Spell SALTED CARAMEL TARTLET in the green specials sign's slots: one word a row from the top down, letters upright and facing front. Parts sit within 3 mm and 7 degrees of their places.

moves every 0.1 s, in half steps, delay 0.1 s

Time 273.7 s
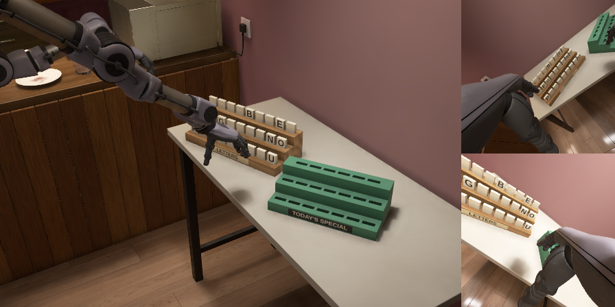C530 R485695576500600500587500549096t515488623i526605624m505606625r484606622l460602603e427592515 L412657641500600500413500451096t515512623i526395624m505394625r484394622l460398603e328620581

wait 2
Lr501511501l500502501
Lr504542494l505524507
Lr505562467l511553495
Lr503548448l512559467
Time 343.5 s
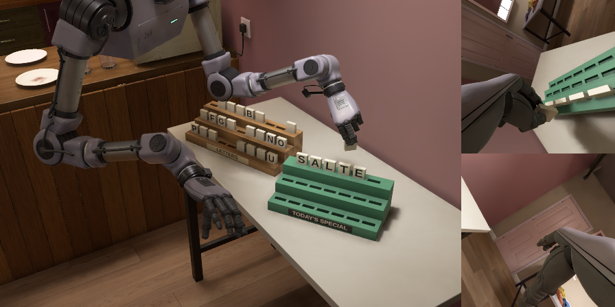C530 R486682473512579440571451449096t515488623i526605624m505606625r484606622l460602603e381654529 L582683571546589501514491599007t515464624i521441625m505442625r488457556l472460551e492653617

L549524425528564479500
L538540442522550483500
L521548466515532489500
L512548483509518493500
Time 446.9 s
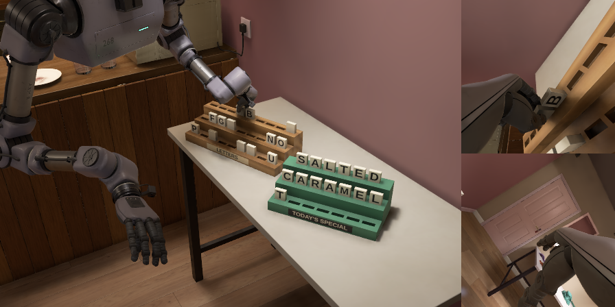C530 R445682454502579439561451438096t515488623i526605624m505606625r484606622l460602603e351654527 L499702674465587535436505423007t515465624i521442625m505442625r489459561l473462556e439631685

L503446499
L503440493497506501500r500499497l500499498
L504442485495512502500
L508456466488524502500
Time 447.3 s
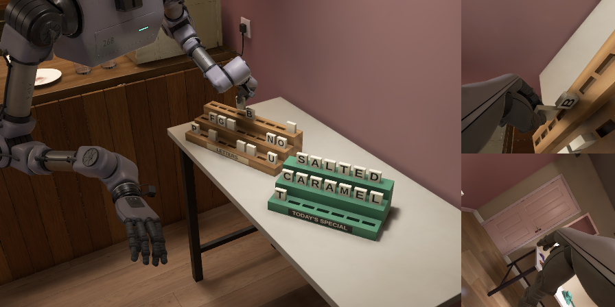C530 R446682454502579439561451438096t515488623i526605624m505606625r484606622l460602603e351654527 L499691673466587535434504425007t515465624i521442625m505442625r488459558l473462553e447620694

L515470445480538500500r500499499l500499498
L519484421472556499500
L522494407470568498500
L525500395469578496500
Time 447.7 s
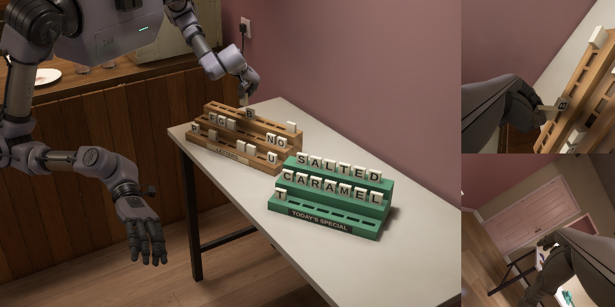C530 R446683454502579439561451438096t515488623i526605624m505606625r484606622l460602603e351654527 L503685660476592531414495449007t515465624i521442625m505442625r488458556l472461551e443617695

L529500391471584492500
L530500389476586490500
L529500391481586488500
L529502386485588485500
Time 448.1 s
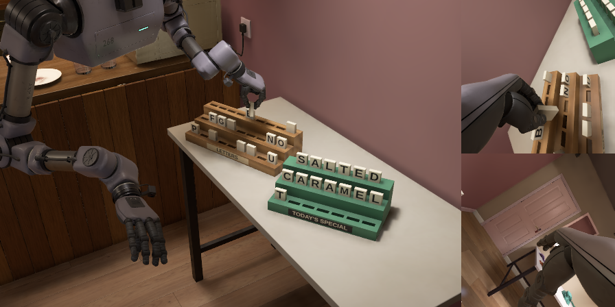C530 R446683454502579439561451438096t515488623i526605624m505606625r484606622l460602603e352654528 L510685638497597522400495506007t515465624i521442625m505442625r488458556l472461551e434623690

L529502391489588485500
L529502393494584482500
L528502394497582481500
L528502394502582479500
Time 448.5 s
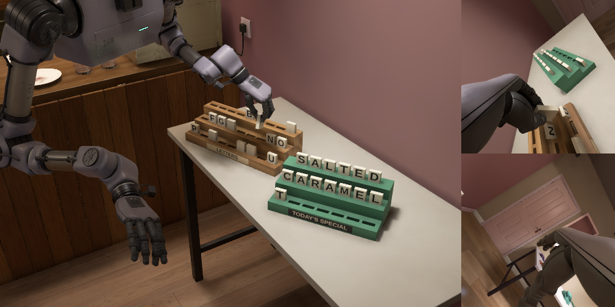C530 R446682454502579439561451438096t515488623i526605624m505606625r484606622l460602603e352654528 L516685616518597513422506562007t515465624i521442625m505442625r488458556l472461551e431634680

L529502397505580478500
L529502397510578476500
L527506396515578474500
L529516393521578472500
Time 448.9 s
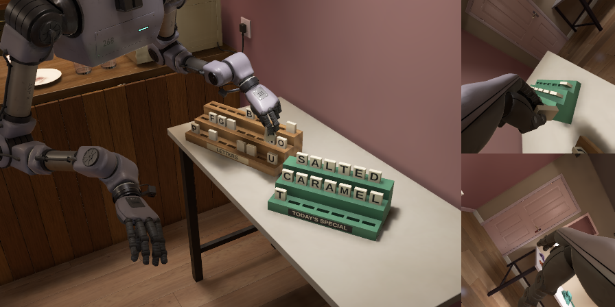C530 R446682454502579439561451438096t515488623i526605624m505606625r484606622l460602603e352654528 L523686595538592503468510594007t515465624i521442625m505442625r488458556l472461551e436648663

L529530393523578471500
L529550391527576468500
L527564396529570469500
L521576409528560471500
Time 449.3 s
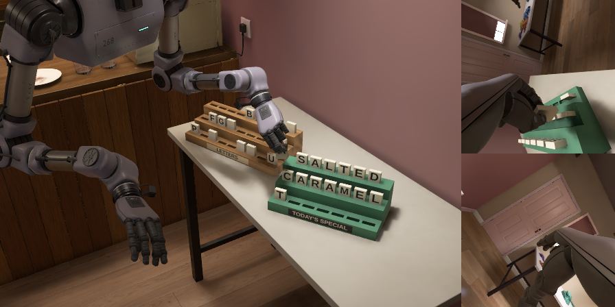C530 R446682454502579439561451438096t515488623i526605624m505606625r484606622l460602603e352654528 L529693573557582493521493597007t515465624i521442625m505442625r488458556l472461551e441659634

L519580425526548474500
L512576451521534481500
L507566468514522487500
L504550486
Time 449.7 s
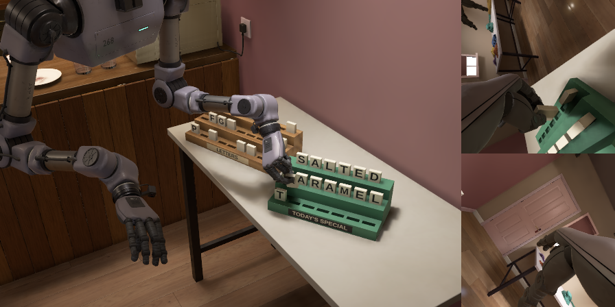C530 R445682454502579439561451438096t515488623i526605624m505606625r484606622l460602603e351654528 L533708558566574487547472584007t515465624i521442625m505442625r488458556l472461551e444660618

L502536494
L501520498
L500512500
hold
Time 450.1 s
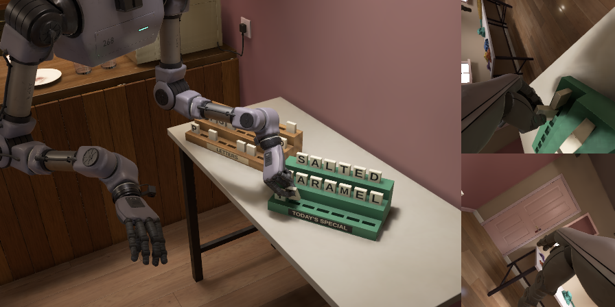C530 R446682454502579439561451438096t515488623i526605624m505606625r484606622l460602603e351654527 L533715557567573487548470582007t515465624i521442625m505442625r488458556l472461551e444660617

hold
hold
L499508502494502498500
L498516506491502496500
